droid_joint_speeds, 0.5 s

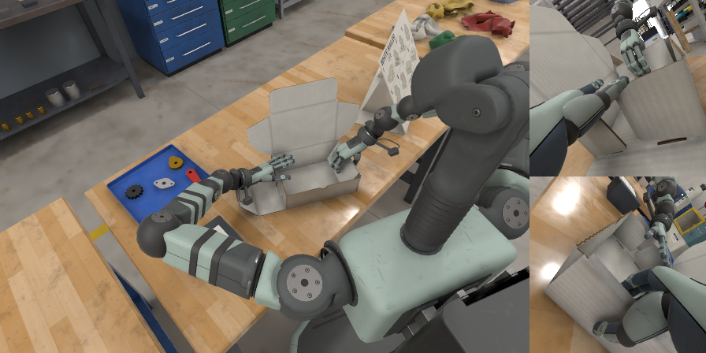R joints 130 40 33 114 9 -24 -92, 444 -113 44, 1 8 -100, 14 99 8, 33, tips 13 16 105, 18 62 105, 3 62 105, -11 58 102. L joints 102 53 52 99 -2 -35 -84, 479 103 31, -13 -53 -84, -38 81 -45, 43, tips 59 -72 74, 28 -123 78, 5 -132 82, -21 -125 77. Torso joints 617. Base. Camera -117 311 814, 62 -17 -76, -34 -94 -7

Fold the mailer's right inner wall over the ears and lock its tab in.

[0.00, 0.00, 0.00, 0.00, 0.00, 0.00, 0.00, 0.60, 0.000, 0.000, 0.000, 0.000, 0.000, 0.000, 0.000, 0.000, 0.000, 0.000, 0.000, 0.000, 0.18, 0.22, -0.10, 0.29, -0.04, 0.11, -0.39, 0.48, -0.004, -0.009, -0.007, 0.000, 0.000, 0.000, 0.000, 0.000, 0.000, 0.002, -0.003, -0.002, 0.001, 0.000, 0.000, 0.000]
